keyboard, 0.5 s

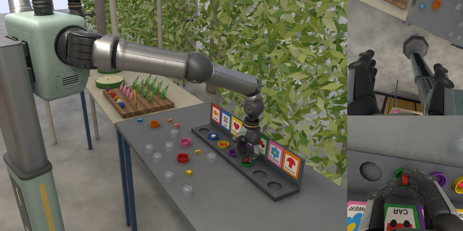R 288 730 1123, -3 100 2, -65 -4 76, 10, tips 0 -15 145, 23 3 146, 0 13 146, -23 7 146. L -445 320 1508, 0 100 -1, 69 -1 -73, 126, tips 0 76 145, 23 -74 147, 0 -74 147, -23 -74 147. Base. Camera 780, -1 43 90, 100 2 0

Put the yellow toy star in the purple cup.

R> f1 z9 thumb 0 -5 0 index 0 9 0 middle 0 6 0 ring 0 8 1
